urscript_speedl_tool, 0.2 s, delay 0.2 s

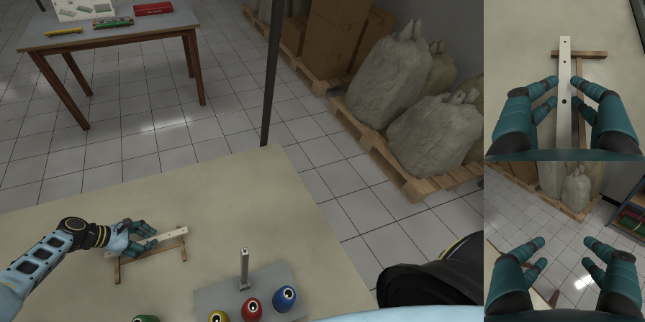R 529 388 256, 40 66 64, 85 0 -53, 55, tips 19 -36 131, 19 36 131, -19 36 131, -19 -36 131. L -294 744 280, 64 74 22, 33 -1 -94, 16, tips 19 16 130, 19 -16 131, -19 -18 132, -19 18 132. Base. Camera 783, 0 78 63, 100 0 0

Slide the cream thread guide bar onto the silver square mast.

speedl(in_tool([0.000, 0.000, 0.000, 0.00, 0.00, 0.00]), a=5) # right
rq_move(128) # right
set_thumb([0.000, 0.000, 0.000]) # right
set_index([0.000, 0.000, 0.000]) # right
set_middle([0.000, 0.000, 0.000]) # right
set_ring([0.000, 0.000, 0.000]) # right
speedl(in_tool([0.022, 0.000, -0.024, 0.00, 0.00, 0.00]), a=5) # left
rq_move(216) # left
set_thumb([0.000, 0.000, 0.000]) # left
set_index([0.000, 0.000, 0.000]) # left
set_middle([0.000, 0.000, 0.000]) # left
set_ring([0.000, -0.006, 0.003]) # left
set_base([0.000, 0.000, 0.00])
